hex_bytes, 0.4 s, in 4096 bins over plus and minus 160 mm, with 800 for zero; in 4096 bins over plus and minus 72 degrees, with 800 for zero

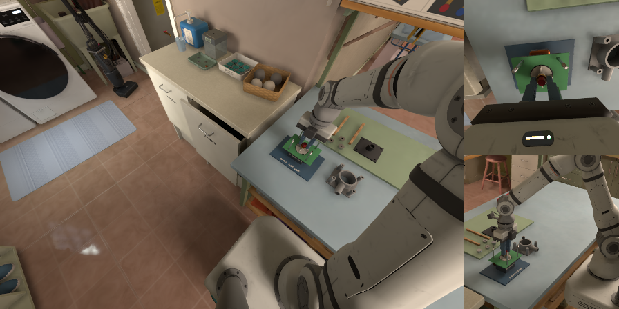R 283 524 378, 0 100 -1, 73 -1 -69, 20. Base. Camera 625, 0 85 53, 100 0 0

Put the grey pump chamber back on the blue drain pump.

80180076B800800800C50800800800
